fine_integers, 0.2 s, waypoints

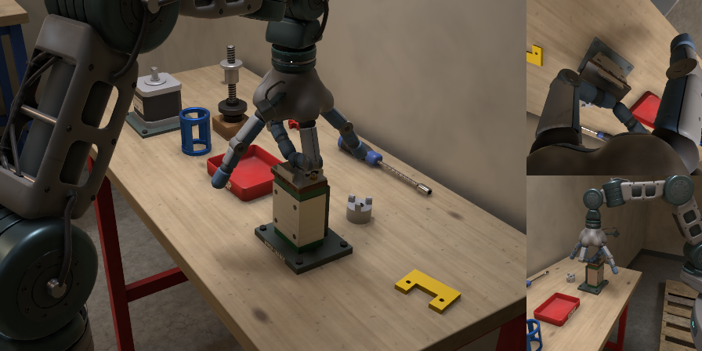R 599 51 939, 0 0 -100, 15 99 0, 2, tips 0 -10 127, 112 0 147, 0 10 128, -112 0 147. Camera 147 -635 1396, 44 75 -50, 86 -51 -1
59851,5140,93887,2353,31293,67,168,0,-1034,12740,11184,0,14747,0,1034,12763,-11183,0,14744

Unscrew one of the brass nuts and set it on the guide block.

59874,5149,93838,-5692,30887,-56,0,0,-334,12139,10484,0,15247,0,34,11862,-10483,0,15244
